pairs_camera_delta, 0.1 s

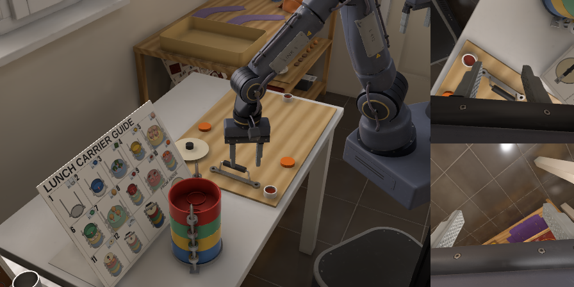R 717 -420 1692, 1 82 58, -88 28 -39, 110. L 78 46 1221, 1 82 58, -100 3 -3, 54. Base. Camera 918, -1 -82 -58

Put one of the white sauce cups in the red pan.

R: position x=+0 y=+0 z=+0 | L: position x=+30 y=+17 z=+38 rotation rx=+0.0 ry=-0.8 rz=-0.6 | base forward=+0 left=+0 turn_left=+0.0
